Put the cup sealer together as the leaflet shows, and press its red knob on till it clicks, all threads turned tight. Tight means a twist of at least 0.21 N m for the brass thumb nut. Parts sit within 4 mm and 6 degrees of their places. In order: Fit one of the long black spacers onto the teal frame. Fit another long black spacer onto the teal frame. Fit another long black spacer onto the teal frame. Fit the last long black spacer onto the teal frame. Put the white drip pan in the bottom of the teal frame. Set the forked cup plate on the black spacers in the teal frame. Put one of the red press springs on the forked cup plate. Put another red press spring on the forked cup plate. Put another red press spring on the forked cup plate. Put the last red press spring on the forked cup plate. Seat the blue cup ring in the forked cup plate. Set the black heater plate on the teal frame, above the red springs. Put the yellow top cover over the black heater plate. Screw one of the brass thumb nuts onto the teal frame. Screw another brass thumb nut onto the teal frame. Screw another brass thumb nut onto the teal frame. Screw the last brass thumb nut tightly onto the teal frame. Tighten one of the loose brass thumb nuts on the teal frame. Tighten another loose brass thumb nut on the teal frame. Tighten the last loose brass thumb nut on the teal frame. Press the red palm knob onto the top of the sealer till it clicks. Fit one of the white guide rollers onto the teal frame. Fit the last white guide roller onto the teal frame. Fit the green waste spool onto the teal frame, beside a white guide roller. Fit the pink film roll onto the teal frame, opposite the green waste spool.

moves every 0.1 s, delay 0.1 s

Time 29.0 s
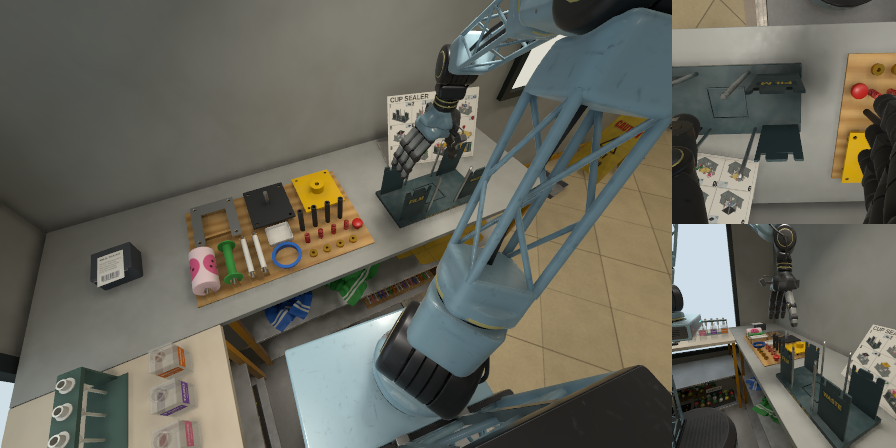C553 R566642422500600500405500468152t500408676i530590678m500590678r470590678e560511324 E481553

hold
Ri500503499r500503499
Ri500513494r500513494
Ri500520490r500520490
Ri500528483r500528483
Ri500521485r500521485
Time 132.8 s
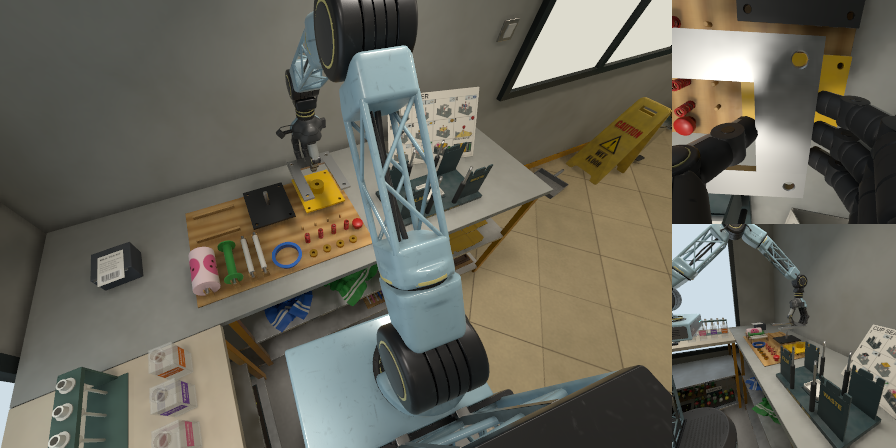C553 R478667453500600499461501592046t500464675i530534678m500534678r470534678e508536362 E481553

R557491510
R557491511
R558492511498500499500
R558492511
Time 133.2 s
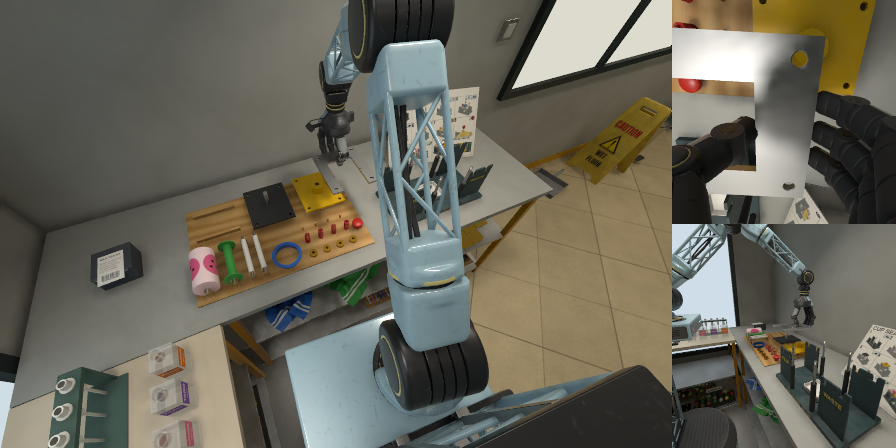C553 R502664458501600498461502592046t500464675i530534678m500534678r470534678e519534363 E481553

R558492510
R557491510
R557491510
R557491510499500499500
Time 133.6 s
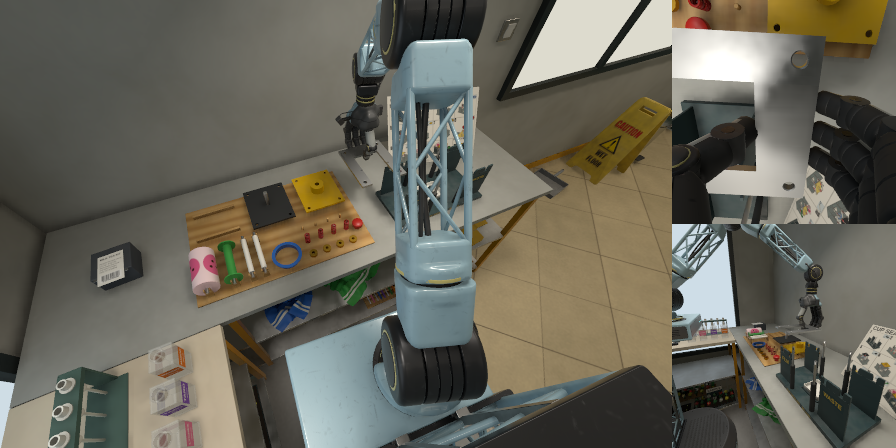C553 R526661462501600497461503592046t500464675i530534678m500534678r470534678e530534364 E481553

R558492510
R557492511
R557492511
R557491510
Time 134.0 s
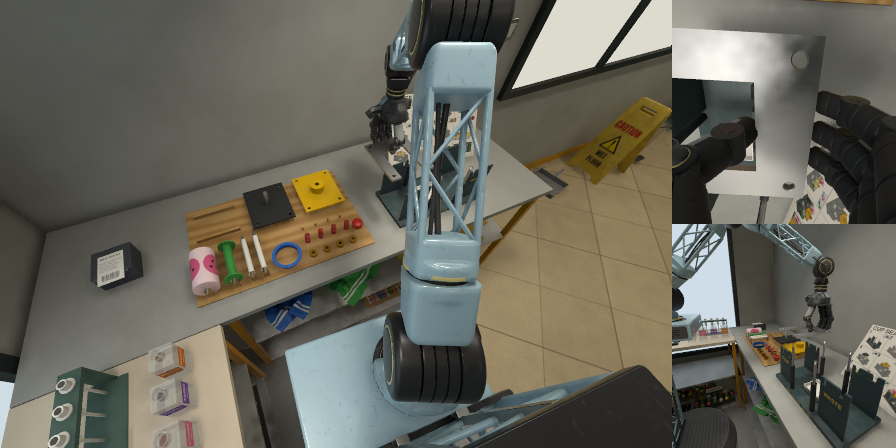C553 R549658466501600497461503592046t500464675i530534678m500534678r470534678e540536367 E481553

R557491510499499499500
R556492510
R555493510
R549493509
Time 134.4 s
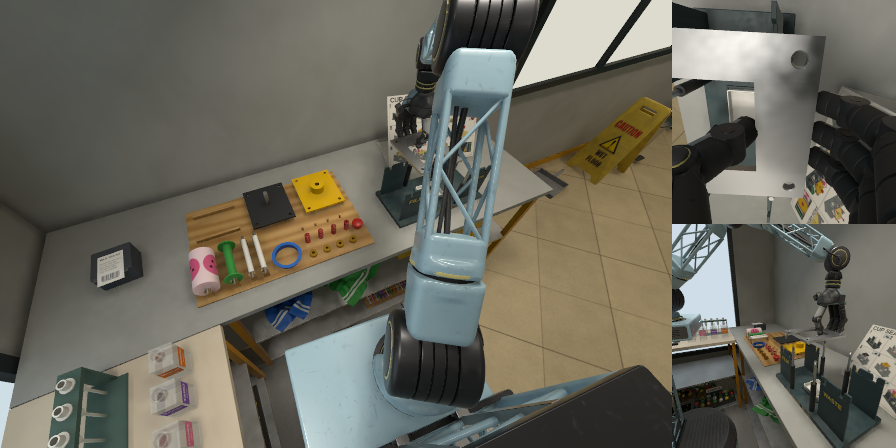C553 R573655471502600496460504591046t500464675i530534678m500534678r470534678e550540369 E481553

R541497507
R528506505
R518514502
R508515501
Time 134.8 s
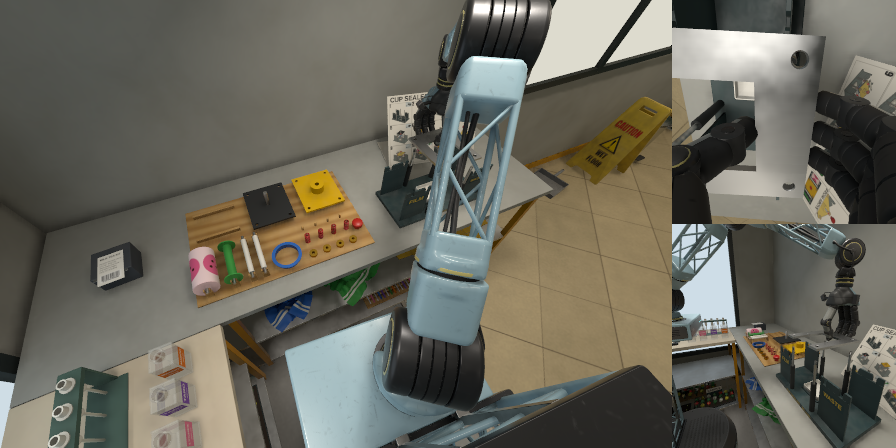C553 R586658473501600496460504591046t500464675i530534678m500534678r470534678e557545372 E481553

R502511501
R499505500
hold
R500498499
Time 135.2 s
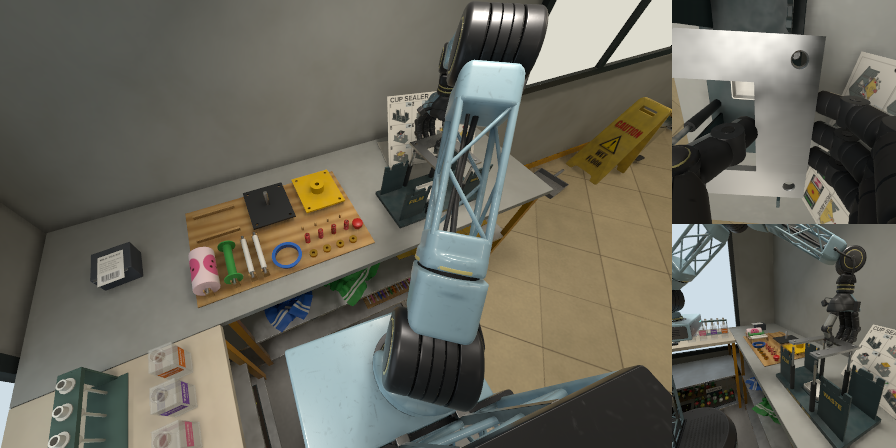C553 R587661473502600496460504592046t500464675i530534678m500534678r470534678e557547373 E481553

hold
hold
hold
R500501499
R499503498500500500500
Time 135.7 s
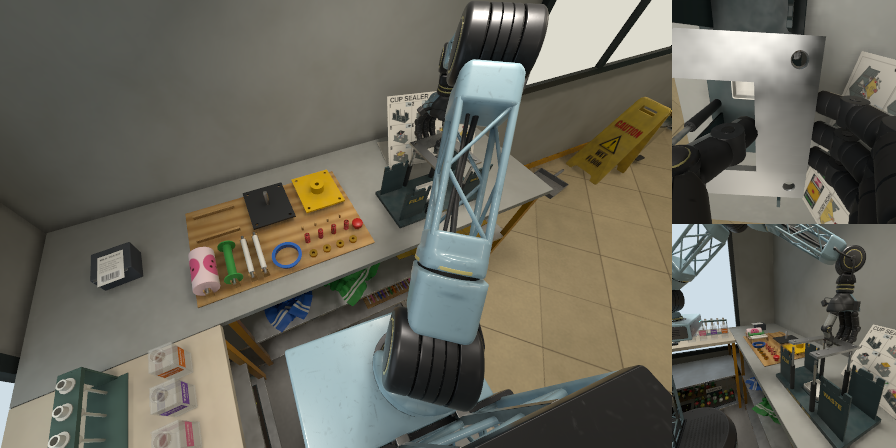C553 R587661473502600497460504592046t500464675i530534678m500534678r470534678e557546373 E481553

R499504497
R499502497501501501500
hold
hold
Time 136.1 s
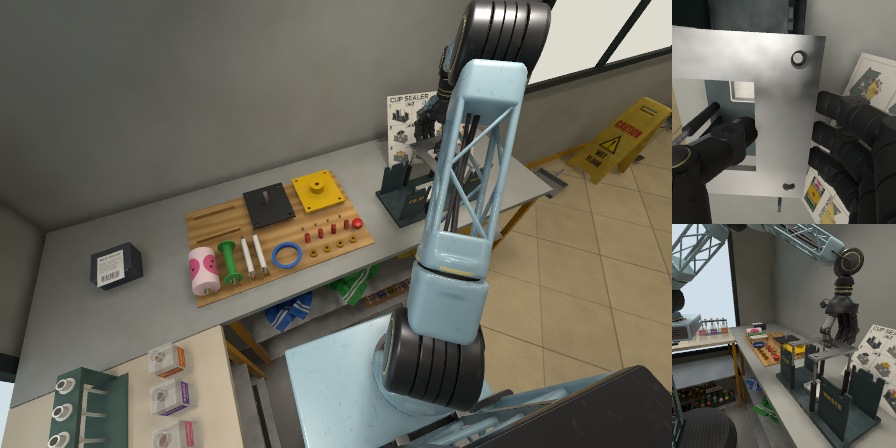C553 R586663472501600498461502592046t500464675i530534678m500534678r470534678e558546373 E481553

hold
R500499500
hold
R501501500
R500502500499499499500
R500502500
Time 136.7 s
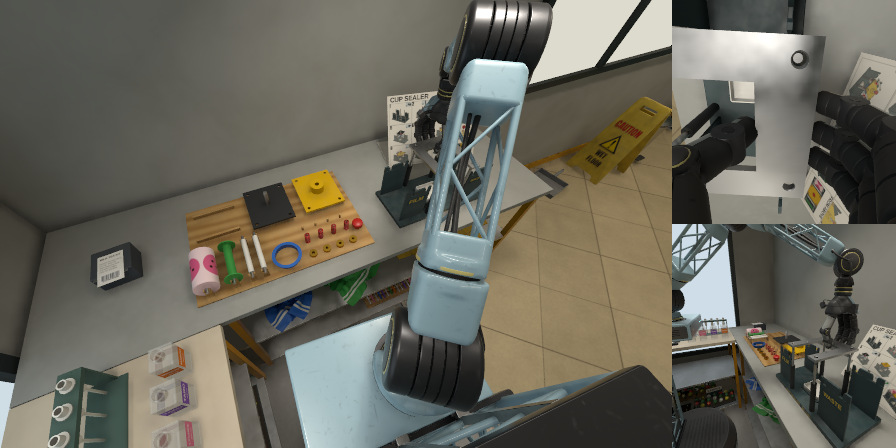C553 R586664472501600498461502592046t500464675i530534678m500534678r470534678e558546373 E481553

R500502500
R500502499
R500502499
R500502500
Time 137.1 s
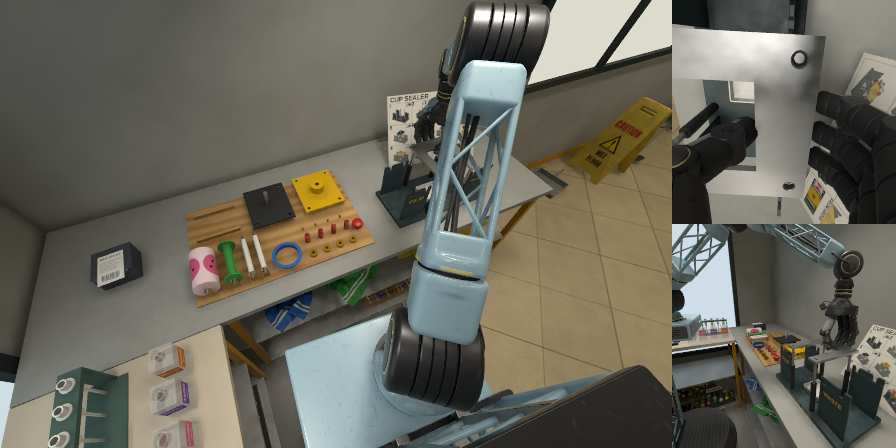C553 R586665472501600498460503592046t500464675i530534678m500534678r470534678e558547373 E481553

R500502500
R500502500
R499502500
R499503500
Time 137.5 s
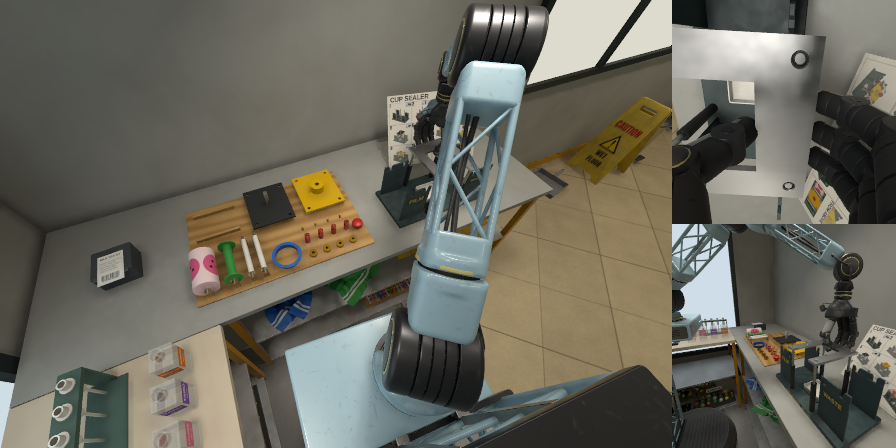C553 R587667472501600498460503592046t500464675i530534678m500534678r470534678e558547374 E481553

R500504500
R500505499
R500505499
R500505500500500500500
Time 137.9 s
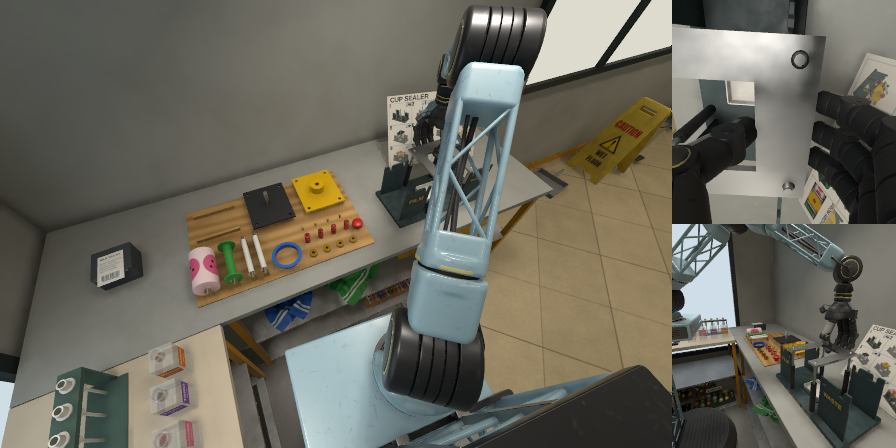C553 R586669472501600498460503592046t500464675i530534678m500534678r470534678e558548375 E481553

R500504500
R500505499
R500505499
R500505499
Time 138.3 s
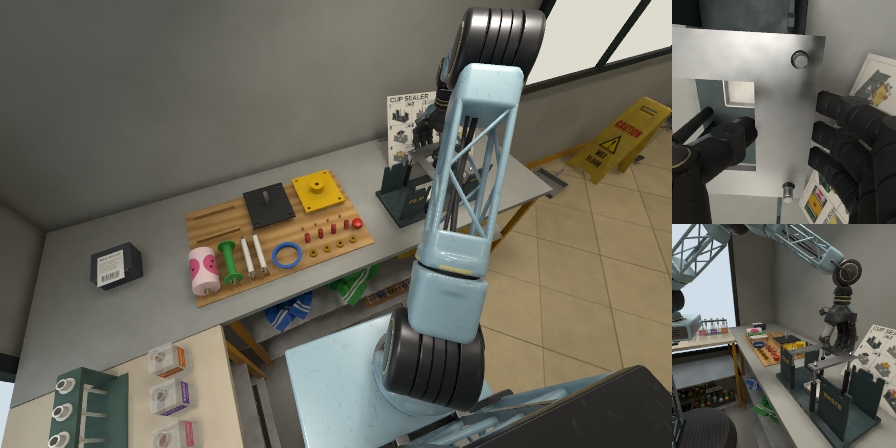C553 R586671472501600498460502592046t500464675i530534678m500534678r470534678e558549375 E481553

R500504500
R499505500
R500505500
R500505499
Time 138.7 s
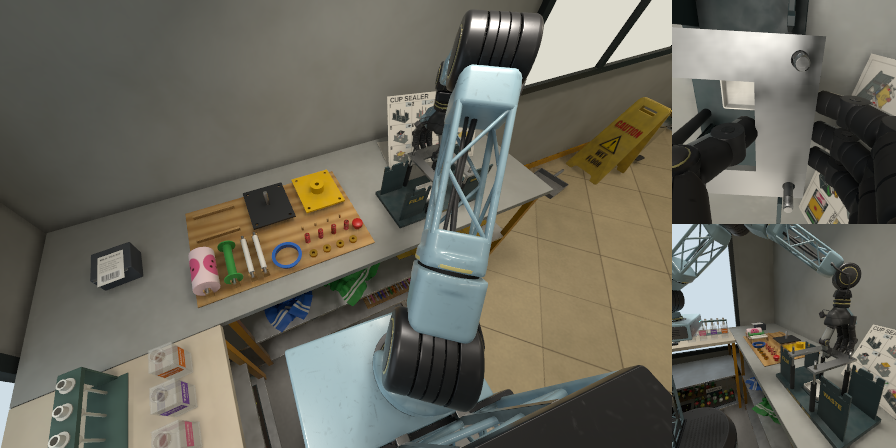C553 R586674472501600498460502592046t500464675i530534678m500534678r470534678e559550376 E481553

R500504499
R500504500
R500504500
R500504500
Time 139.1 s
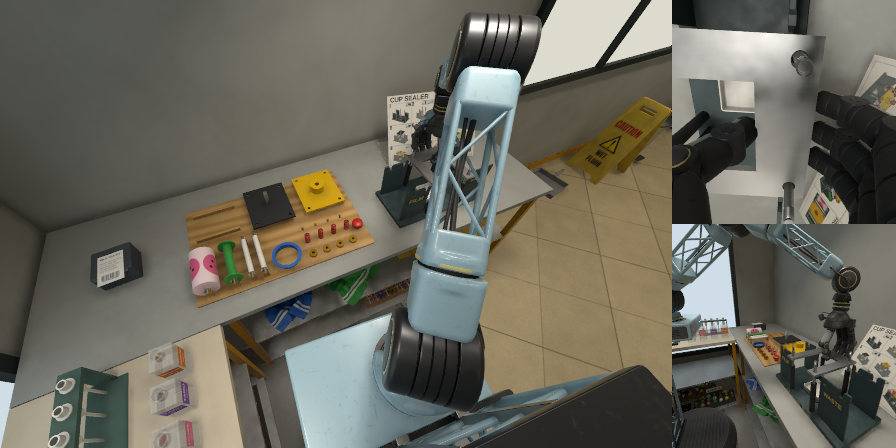C553 R587676472501600498460502592046t500464675i530534678m500534678r470534678e559551377 E481553

R500504499
R500505500
R500505500
R500505500
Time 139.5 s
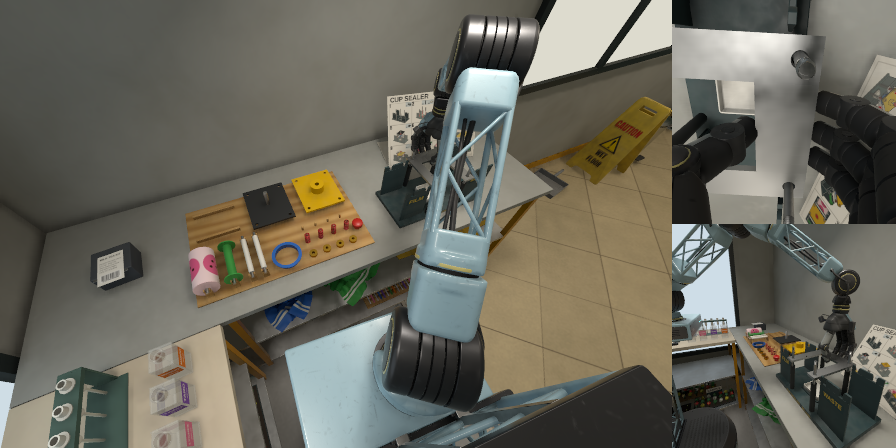C553 R587679472501600498460502592046t500464675i530534678m500534678r470534678e559552378 E481553

R499504499
R500505499
R500504500
R500504500
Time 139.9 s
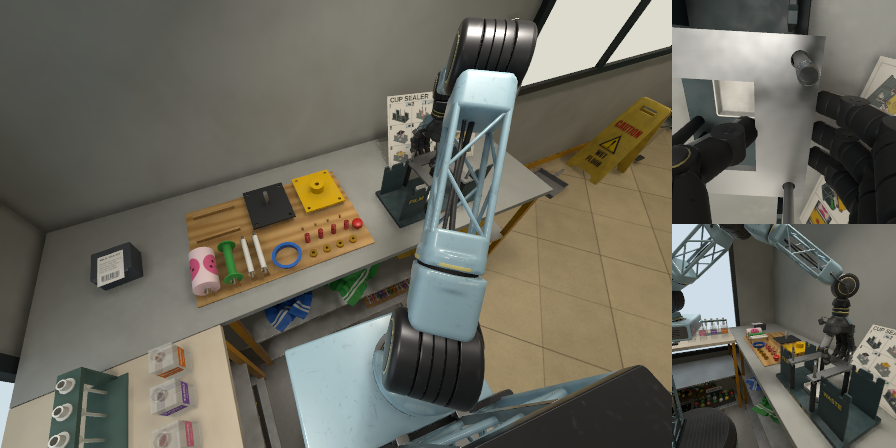C553 R587682472501600498460502592046t500464675i530534678m500534678r470534678e559553378 E481553

R500504500
R500505499
R500505500
R500504500
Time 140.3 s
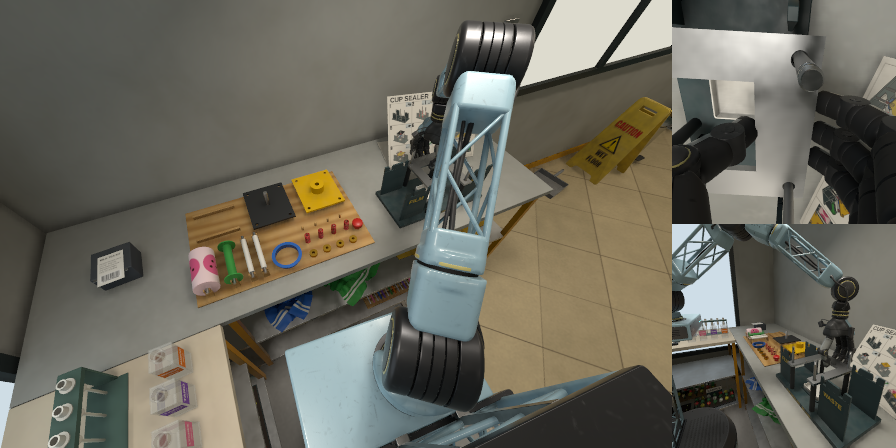C553 R587684472501600498460502592046t500464675i530534678m500534678r470534678e560555379 E481553

R499504500
R500499499
hold
R500499500
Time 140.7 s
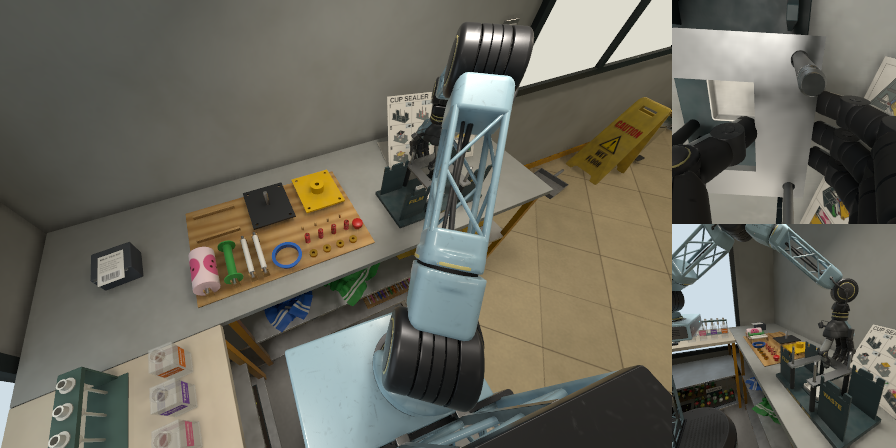C553 R587685472501600498460502592046t500464675i530534678m500534678r470534678e560555379 E481553

hold
hold
hold
R500500499500500500500t500518495i500491498m500491498r500490498
Rt500506499i500497500m500497500r500497500
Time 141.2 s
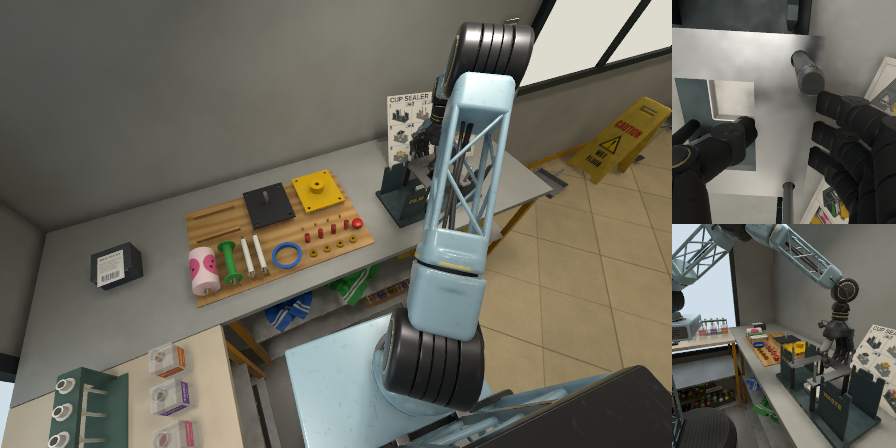C553 R587685472501600498460502592046t500464675i530534678m500534678r470534678e560555379 E481553

Rt500499500i500501500m500501500r500501500
hold
Ri500501500m500501500r500501500
Rt500500499i500501500m500501500r500501500
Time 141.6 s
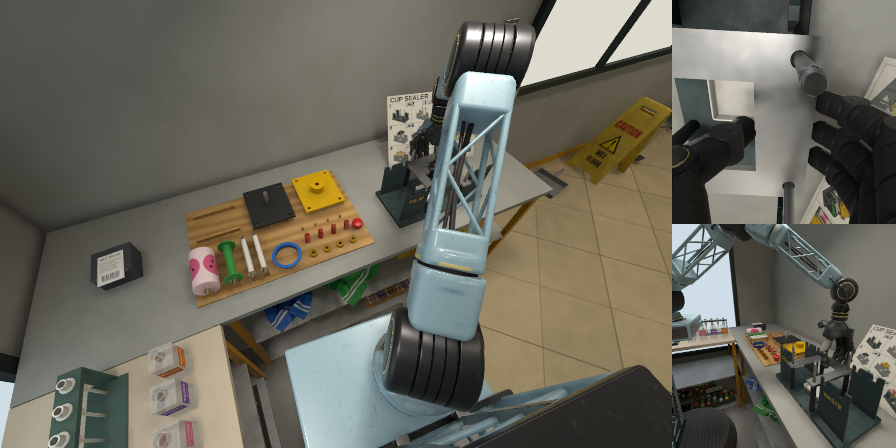C553 R587685472501600498460502592050t500462676i530536678m500536678r470536678e560555379 E481553

Rt500498500i500503500m500503500r500503500
Rt500493500i500507500m500507500r500507500
Rt500491500i500507500m500507500r500507500
Rt500494500
hold
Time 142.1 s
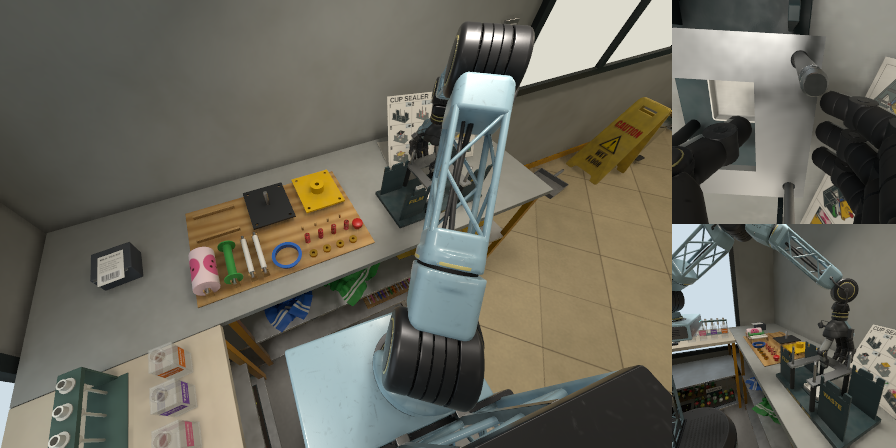C553 R587685472501600498460502592064t500455676i530542678m500542678r470542678e560555379 E481553

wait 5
R500499500
R500495500
R500491500
R500486500
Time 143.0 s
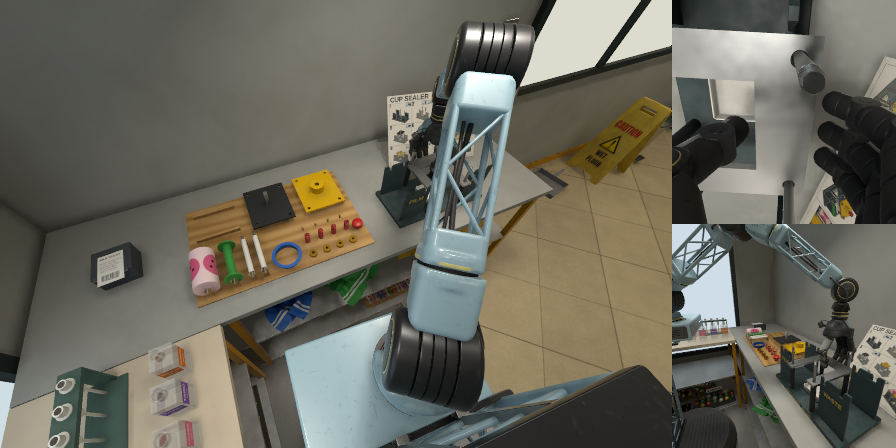C553 R587683472501600498460502592065t500454676i530543678m500543678r470543678e559554379 E481553

R500483500
R500485500
R500491500
R500496500
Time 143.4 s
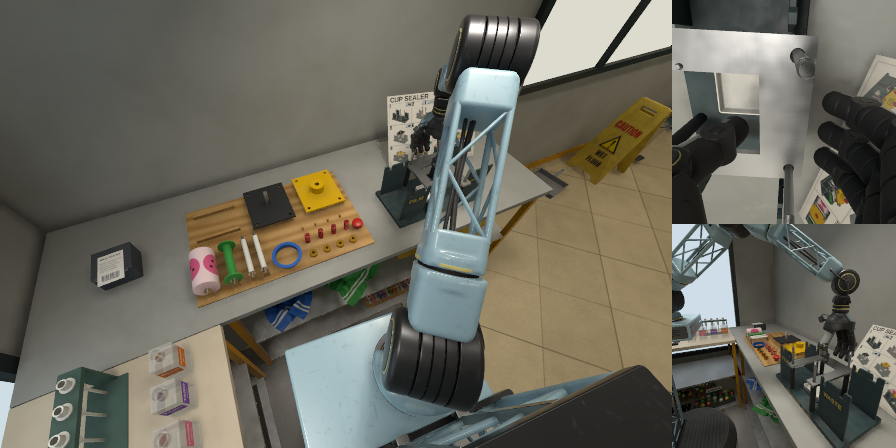C553 R587677472501600499460502592065t500454676i530543678m500543678r470543678e559551377 E481553

hold
hold
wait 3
R499501500
hold
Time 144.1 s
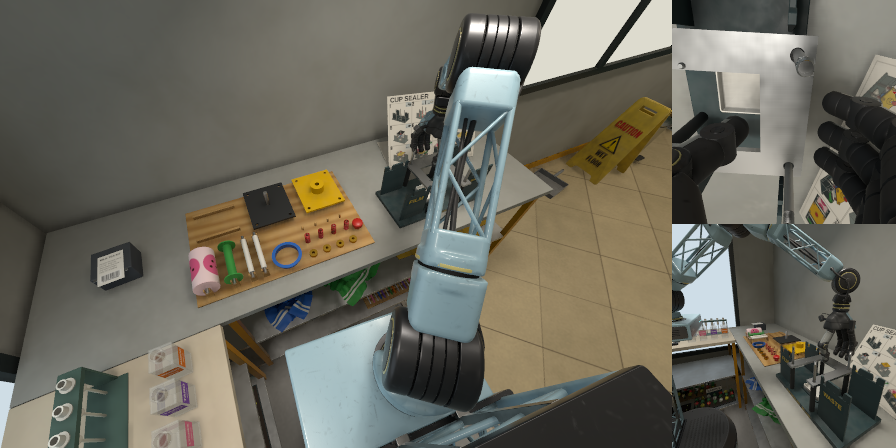C553 R587677472501600498460502592065t500454676i530543678m500543678r470543678e559551377 E481553

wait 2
Ri500501500m500501500r500501500
Rt500493503i500513502m500507502r500511502
Rt500477505i500538501m500522504r500535501
Rt500463503i500556494m500537502r500565488
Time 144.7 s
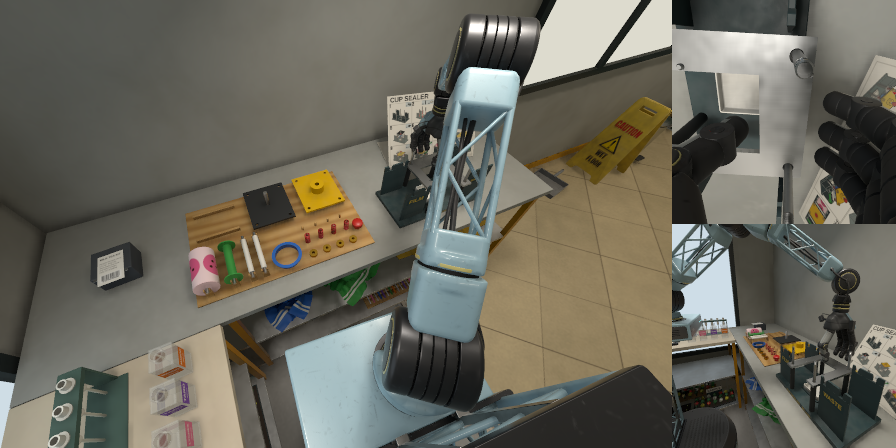C553 R586677472501600498460502592073t500451677i530551679m500547679r470550680e559551377 E481553

Rt500462498i500558484m500538498r500565479
Ri500544478m500526496r500536485
Rt500485496i500521487r500517489
Ri500512490r500508494
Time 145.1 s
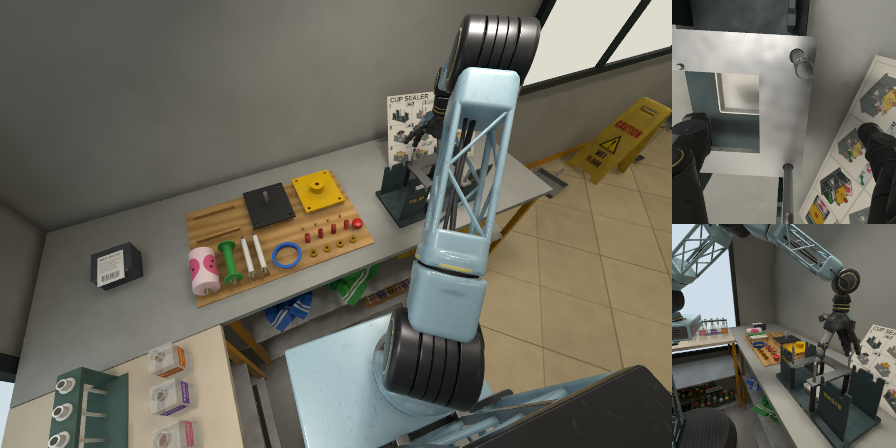C553 R586677472501600498460502592152t500412678i530616664m500588679r470615664e559551377 E481553

Rt500497499
R500499499r500505496
R500493499i500505496
R500486499i500505496r500502498
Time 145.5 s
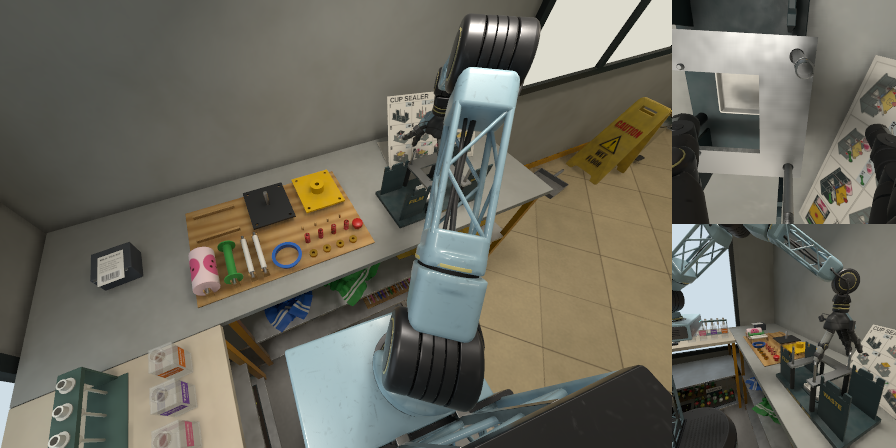C553 R586677472501600498460502592152t500408676i530620661m500590678r470623658e559551376 E481553

R497474498
R491468494500501500500t500501500m500498500
R481471486500503500500t500505500m500495500
R471481479500505500500t500508500i500501499m500492500
